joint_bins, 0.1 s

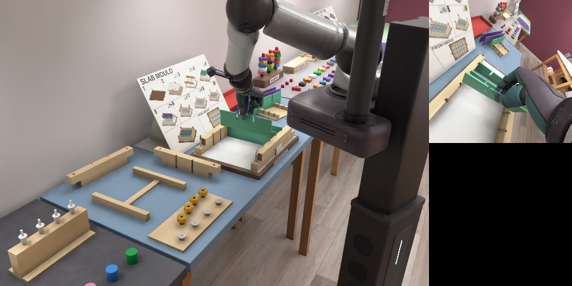R joints -77 68 -59 121 36 24 71, 434 51 996, 6 -4 -100, 41 -91 7, 0, tips 14 39 125, 21 54 125, 3 53 124, -9 40 66, -22 39 60. Torso joints 859. Base. Camera -552 928 1524, 72 -54 -44, -60 -80 1

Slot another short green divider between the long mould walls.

133 125 131 128 129 125 125 0 128 128 128 128 128 128 128 128 128 128 128 128 128 128 128 128 128 128 128
